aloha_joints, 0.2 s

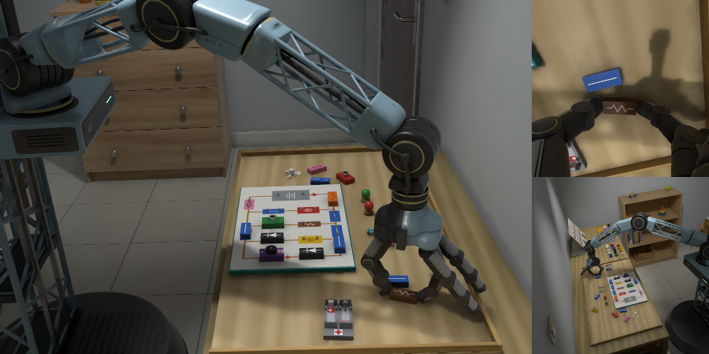R joints 39 68 14 56 -15 58 -1, 810 -473 33, 0 0 -100, 92 -40 0, 44, tips 0 -36 176, 30 123 158, 0 32 178, -30 121 161. Torso joints 487. Base. Camera 578 -1379 708, -1 90 -43, 100 -2 -6
[0.673, 1.179, 0.244, 0.977, -0.264, 1.013, -0.021, 0.29, 0.000, -0.036, 0.176, 0.030, 0.123, 0.158, 0.000, 0.032, 0.178, -0.030, 0.121, 0.161, 0.487, 0.000, 0.000, 0.000]

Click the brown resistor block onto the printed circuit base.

[0.674, 1.176, 0.244, 0.982, -0.264, 1.008, -0.021, 0.18, 0.000, -0.023, 0.173, 0.030, 0.115, 0.164, 0.000, 0.015, 0.173, -0.030, 0.113, 0.166, 0.487, 0.000, 0.000, 0.000]
